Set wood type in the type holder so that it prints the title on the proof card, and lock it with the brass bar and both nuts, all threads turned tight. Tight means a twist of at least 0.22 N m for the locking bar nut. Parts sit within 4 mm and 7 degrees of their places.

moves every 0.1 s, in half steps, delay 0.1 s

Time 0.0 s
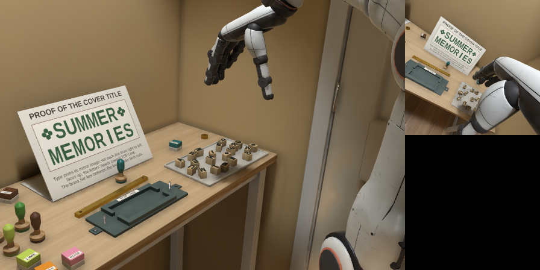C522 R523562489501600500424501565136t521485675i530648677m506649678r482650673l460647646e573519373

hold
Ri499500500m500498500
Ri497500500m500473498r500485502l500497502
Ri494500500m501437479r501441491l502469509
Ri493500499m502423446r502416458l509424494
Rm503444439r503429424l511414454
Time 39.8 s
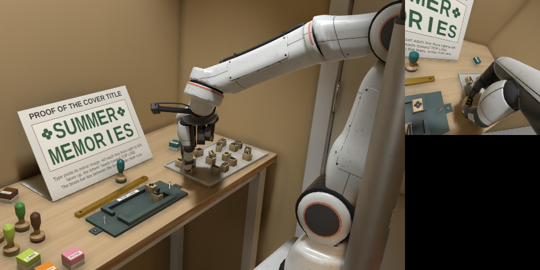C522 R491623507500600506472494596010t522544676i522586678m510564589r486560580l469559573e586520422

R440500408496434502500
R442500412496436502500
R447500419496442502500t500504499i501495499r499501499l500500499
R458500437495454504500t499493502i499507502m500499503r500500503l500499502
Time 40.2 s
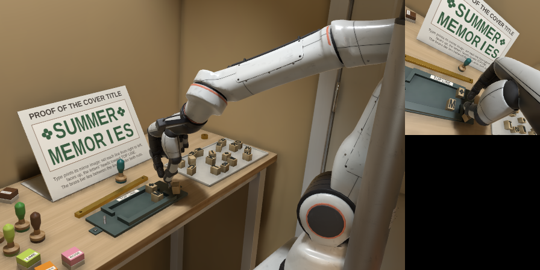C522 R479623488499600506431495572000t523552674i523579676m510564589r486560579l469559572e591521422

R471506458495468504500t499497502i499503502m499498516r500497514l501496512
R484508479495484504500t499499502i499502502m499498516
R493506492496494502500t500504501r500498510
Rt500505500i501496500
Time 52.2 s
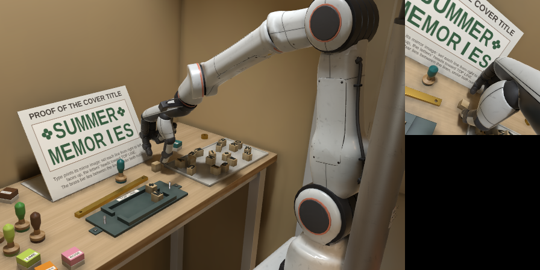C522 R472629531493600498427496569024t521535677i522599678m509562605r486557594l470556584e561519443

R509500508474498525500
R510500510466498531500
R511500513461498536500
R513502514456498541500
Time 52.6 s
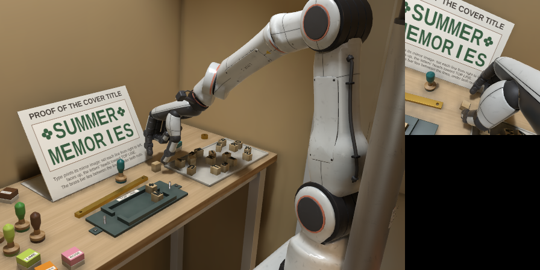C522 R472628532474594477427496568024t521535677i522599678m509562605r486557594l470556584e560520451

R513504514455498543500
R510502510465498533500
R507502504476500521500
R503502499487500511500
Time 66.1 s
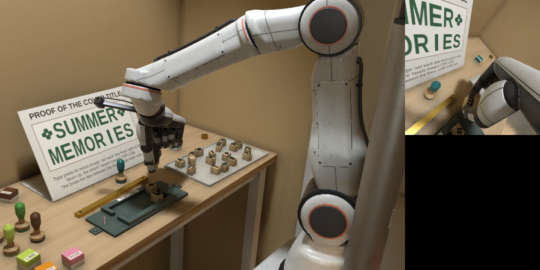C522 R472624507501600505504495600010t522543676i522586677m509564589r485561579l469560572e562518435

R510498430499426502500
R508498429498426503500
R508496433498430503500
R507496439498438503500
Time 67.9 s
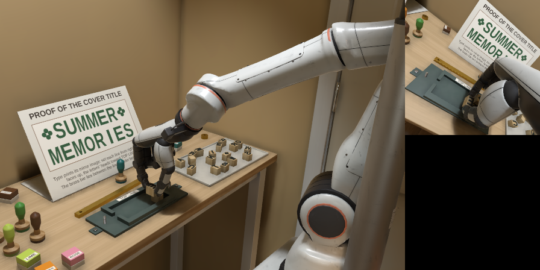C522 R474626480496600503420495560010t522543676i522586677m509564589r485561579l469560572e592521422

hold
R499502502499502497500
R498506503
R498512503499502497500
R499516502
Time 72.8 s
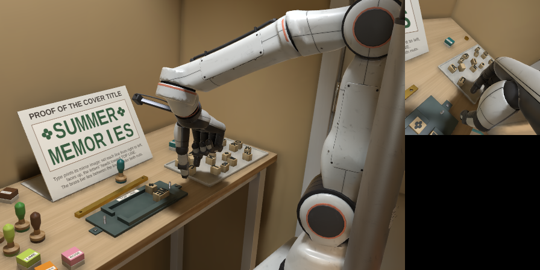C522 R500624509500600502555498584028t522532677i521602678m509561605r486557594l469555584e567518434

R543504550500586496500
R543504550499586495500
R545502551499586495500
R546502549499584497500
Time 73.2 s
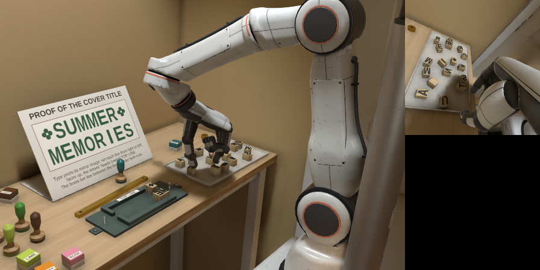C522 R510624520503600501595497532028t522532677i521602678m509561605r486557594l469555584e552521447

R546504549499584497500
R544504548499582497500
R538510542499572497500
R531514531498554499500
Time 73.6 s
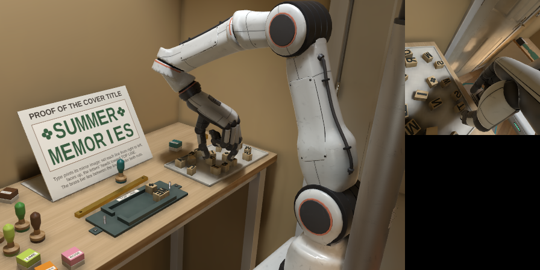C522 R519624530504600499596496471028t522532677i521602678m509561605r486557594l469555584e545526463

R518518517500532500500
R509514508500514500500
R504506500
hold
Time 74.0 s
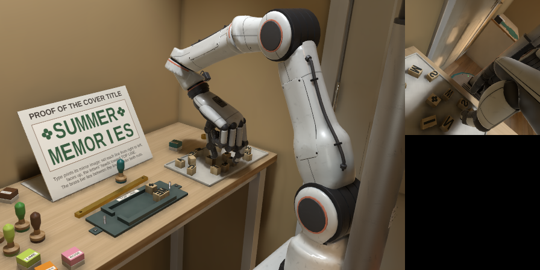C522 R522627534504600497587495451028t522532677i521602678m509561605r486557594l469555584e544529468

R501500498
hold
Rt500505500i500497500
R500504500t500510500i500491500
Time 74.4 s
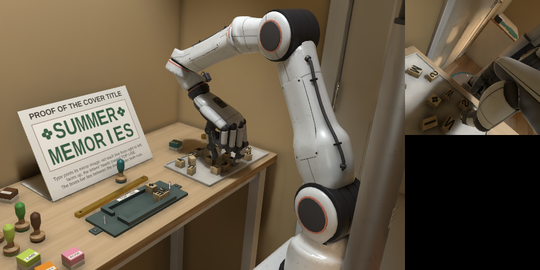C522 R522628533504600497587495451028t522532677i521601678m509561605r486557594l469555584e544529468

R500512500500502500500t500510500i500489500
R502520501t500505500i500495500
R502520501t500503500i500495500
R501516498t500503499i500497499m500500499r500500499l501500500
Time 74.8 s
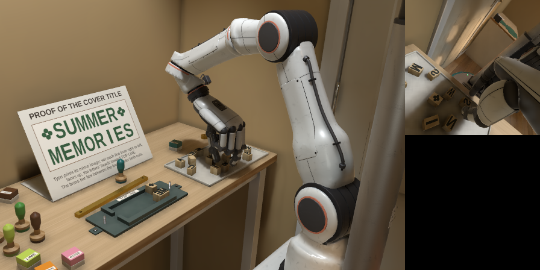C522 R522631534504600497587495450014t522542677i522593678m509561605r486557594l469555584e543530469

R501510498502500501500t499500500i500499500m500501500r500499500
Rt500501500i500499500r500499500
Rt500504499i500496499m500500498r500500499l500500499
Rt500501500i499500500m499500500r500501500l500500501
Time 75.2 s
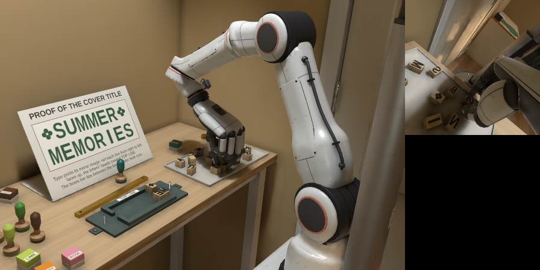C522 R522633534504600498587496450012t522543677i522590678m509562605r486556594l470555584e543530469

Rt500503499i500497499m500500499r500501499l501500500
Rt500501501i500500501m500500502r500500501l501500501
Rt499503501i500497501m500500501
Rt499503501
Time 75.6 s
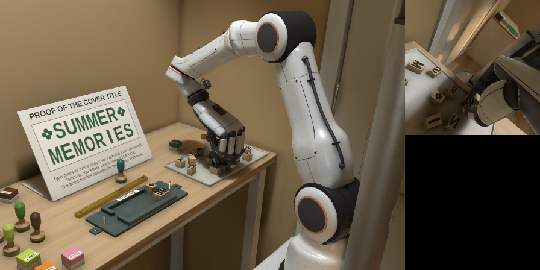C522 R522633534503600498587496450007t522547677i522588678m509562605r486557594l470555585e543530469

Rt500505500i501495500
Rt500506500i501493500
Rt500502499i500497499
Rt500506498i500494498m500500499r500500499l500500499
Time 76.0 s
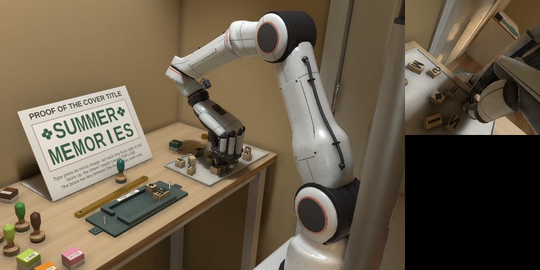C522 R522633534504600498587496450003t521549678i522585679m509562605r486557594l470555585e543530469

Rt501510496i501491496m500499495r500500496l500500496
Rt501512497i501490497l501500496
Rm500500495r500500496l501501496
Rm500500495r500500496l501501496
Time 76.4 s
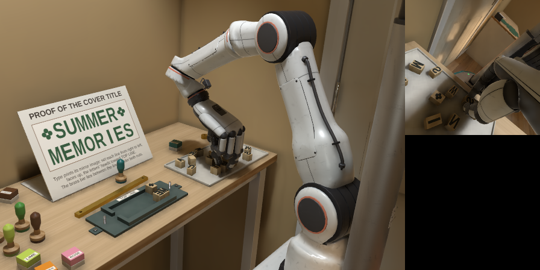C522 R522633534504600498587496450002t521550677i522584678m509561601r486557590l470555581e543530469

Rt501510497r500500496
Rm500500496r500501496l500501497
Rm500500496r500501496l500501497
hold
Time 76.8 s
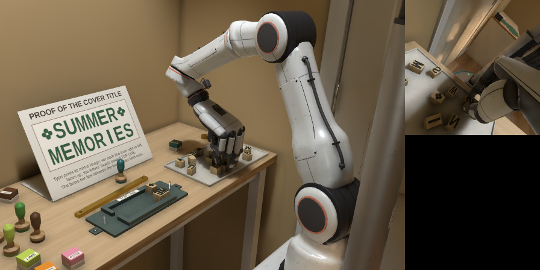C522 R522633534504600498587496450002t521550677i522584678m509562595r486557585l470557576e543530469

Rm500500496r500501496l500501497
Rm500500496l500501497
R502498497
Rm500501497r499502498l500501499
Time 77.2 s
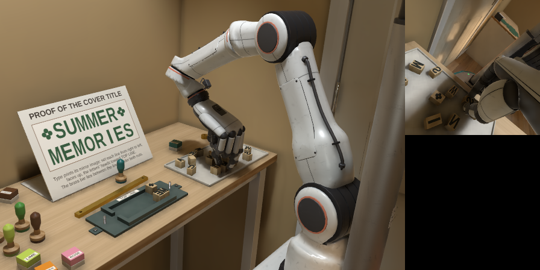C522 R522633534504600498587496450002t521550677i522584678m509562591r486558581l469558573e543530469

hold
hold
R503488499i502490497m500501499r500502499
R503474499
R501460498
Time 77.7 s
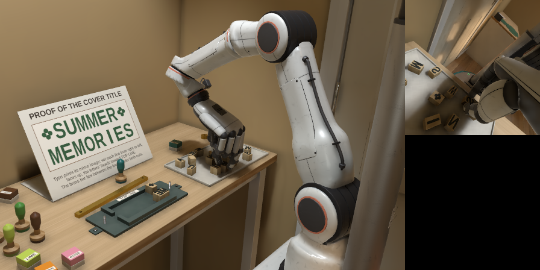C522 R522632534504600498587496450003t521550677i522585678m509564589r486561580l469559572e544529468

R496454495500498500500
R484466484500488500500
R467484470501476498500
R447496451501460498500
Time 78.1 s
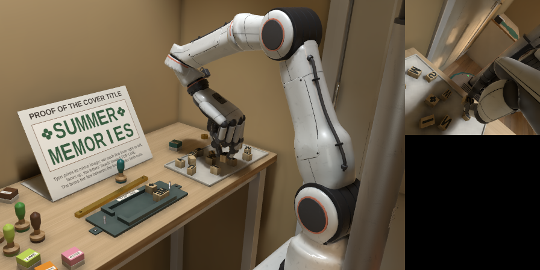C522 R520624531503600498590496456003t521550677i523585678m509564589r486561579l469559572e544527464

R432498438498448499500
R421498429500442500500
R421498429500440500500
R422498428500440500500
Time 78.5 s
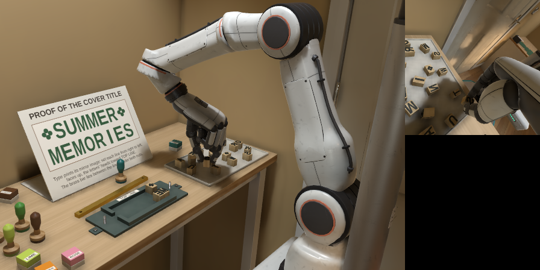C522 R504624518505600500600495495003t521550677i523584678m509564589r486561579l469559572e542524453

R420498427499438502500
R422498428499440502500
R421498429499440502500
R421500429498440503500
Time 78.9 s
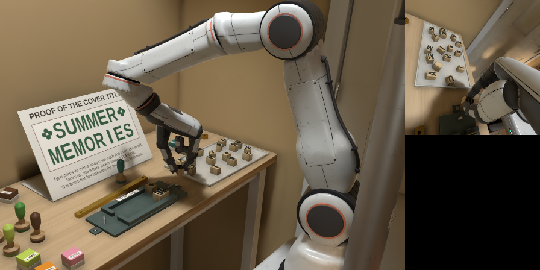C522 R488624504506600502593494536003t521550677i523584678m509564589r486561579l469559572e542523445

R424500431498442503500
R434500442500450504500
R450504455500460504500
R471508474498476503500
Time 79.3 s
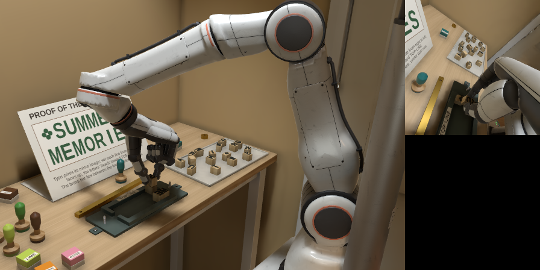C522 R469624489504600504567494574003t521550677i523584678m509564589r486561579l469559572e542522438

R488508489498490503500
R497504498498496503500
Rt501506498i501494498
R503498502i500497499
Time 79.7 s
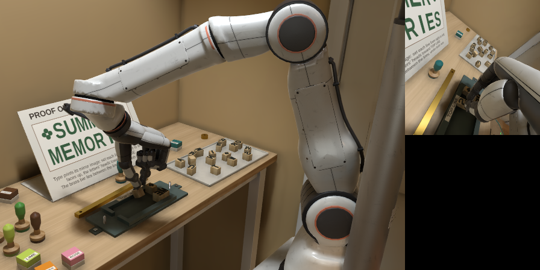C522 R466626486503600504560495580000t522558675i524577676m509564588r486561579l469559572e542522437

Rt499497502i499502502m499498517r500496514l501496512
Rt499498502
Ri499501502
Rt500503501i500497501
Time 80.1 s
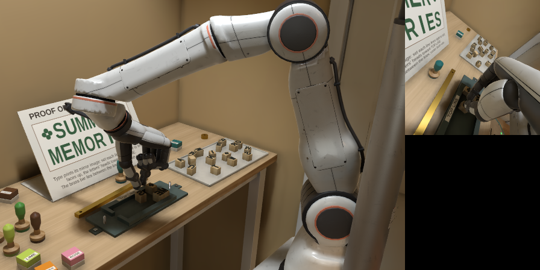C522 R466626486502600504560496580000t521556676i523578678m509561602r486557590l470555582e542522437

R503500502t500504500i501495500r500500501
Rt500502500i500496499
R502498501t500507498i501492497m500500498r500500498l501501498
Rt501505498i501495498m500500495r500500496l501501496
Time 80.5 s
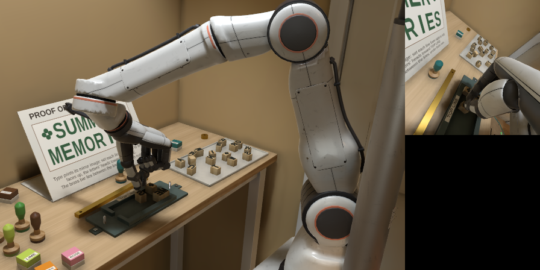C522 R466626486502600503560496580000t521558677i523576679m508562605r486557594l470555584e542522437

R503500499t501504499m500500497r500500497l501500497
R503500499500502500500t500498500i500501500r500500499l500500499
R503500499500506500500t500490500i499509500m500500503r500500503l500500502
R504500498500510500500t500486500i498514500
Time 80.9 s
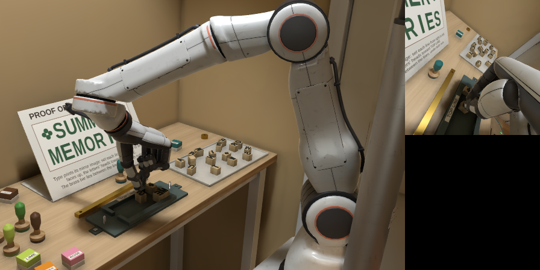C522 R466626486502600503561496579000t521558677i523576678m509562602r486557590l470556581e542522437

R505502496500514500500t500488500m500500503r500500503l500500503
R503502495500516500500t500493500
R503502495500516500500
R504502498500514500500
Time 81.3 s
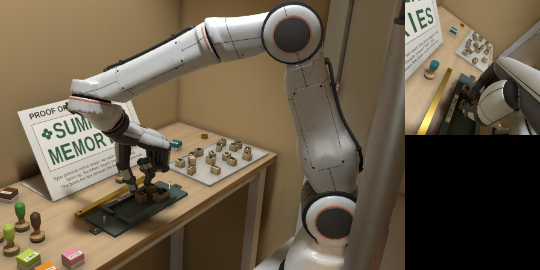C522 R467627485503600504569495572010t521544677i522589678m509562606r486557594l470556585e539523438

R503502499500510500500
R503502499
R503506499497502501500
R503512499
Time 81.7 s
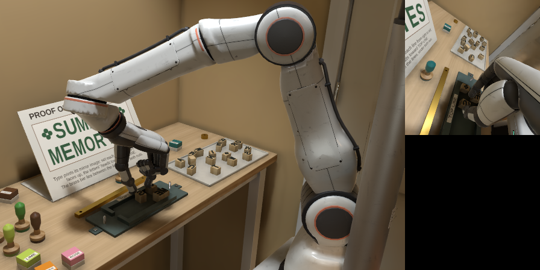C522 R467627485503600503574496567011t521544677i522589678m509562606r486557594l470556585e537524439

R502516501500500500500
R502518501
R502514501i500501500
R503510499
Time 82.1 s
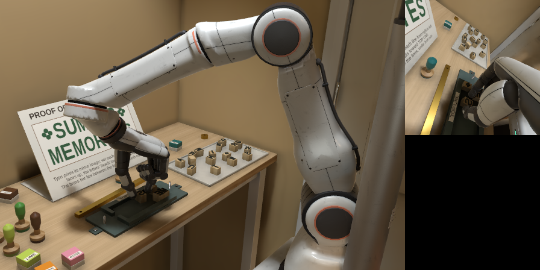C522 R467631485503600503574496567011t521544677i522589678m509562606r486557594l470556585e535525439

R503504499
R502502501i500501500
Rt500501500i501499500m499500500
Rt500505500i501496500
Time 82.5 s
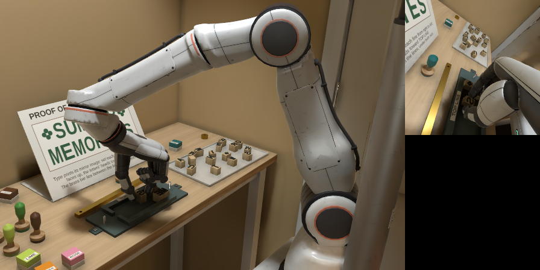C522 R467633485503600503574496567011t521543677i522589678m509562606r486557594l470556585e535525439

hold
Rt500505500i500496500
Rt500504500i500496500
Rt500501500i500499500
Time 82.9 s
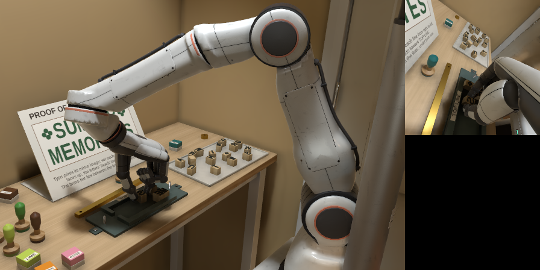C522 R467633485503600503574496567005t522548677i523585678m508562606r486557594l470556585e535525439

Rt500504498i499496498m501500498r500500499l500500499
Rt500508497i500492497m501500495r500500496l501500496
Rt501510497i501491497
Rm500500495r500500496l501501496
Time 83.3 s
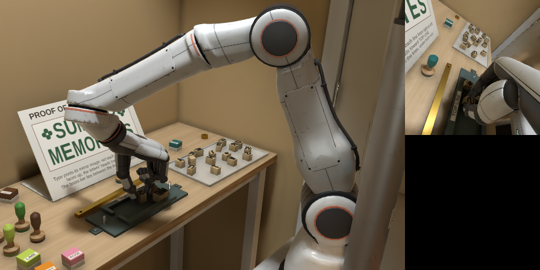C522 R467633485503600503574496567004t521549676i522584678m509563604r486557592l470556583e535525439

Rm500500496r500500496l501501496
Rm500500496r500500496
Rm500500496r500501496l500501497
Rm500500496r499501496l500501497
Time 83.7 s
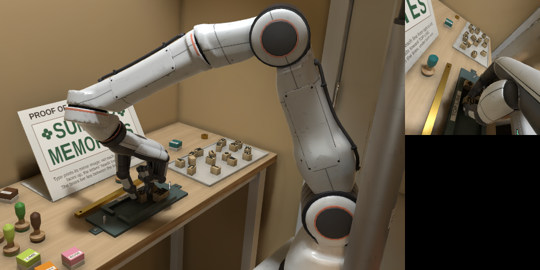C522 R467633485503600503574496567003t521549676i523584678m509563598r486557586l470557578e535525439

R502498501500496500500m500500496r499501496l500501497
R501498503500492500500m500500496r499501496l500501497
R500496504500486500500m500500496l500501497
R498496503500478500500m500501496r500502498
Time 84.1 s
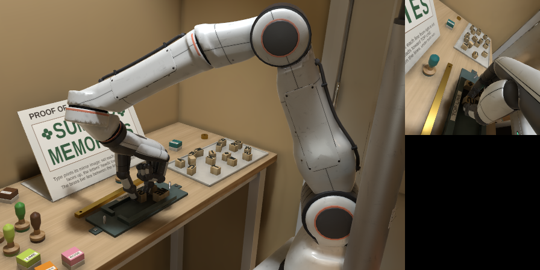C522 R467633485503600503572496569003t521549676i523584678m509563593r486558582l470558574e536525439

R497496505499480502500
R497498505501486503500
Rr499502499
R499498502500498500500t501508498
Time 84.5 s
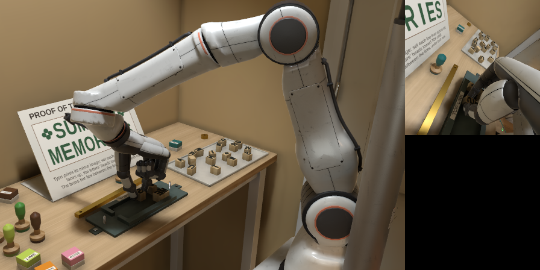C522 R465632486502600503561496579004t521549676i523584678m509564589r486559580l469559572e539523438

Rt500503499i500497499r500501500
R501500503t500499500i500501500r501499500
hold
Rt500498500i500502500r500499500
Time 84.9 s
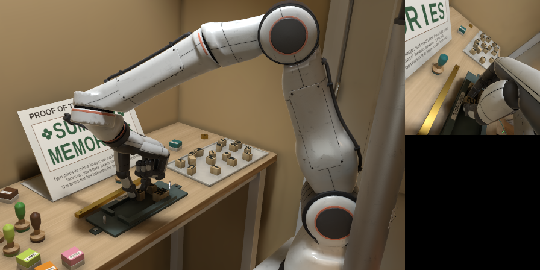C522 R465633486503600503561496579005t521548676i523584678m509564589r486560580l469559572e538523438

Rt500498500i500502500
Rt500498500
Rt500498500i499502500m500500503r500499503l500499502
Rm500497506r500499506l500498505
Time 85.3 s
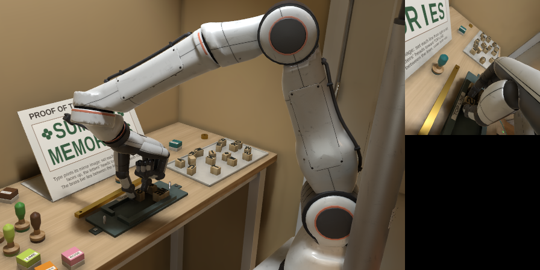C522 R465633486503600503561496579009t521546676i523587678m509564589r486559580l469559572e538523438

Rt500499500i499502500m500498511r500499505
Rm500500507r500499509l501498507
Rm500500504
Rm500500503r499499506l501499506
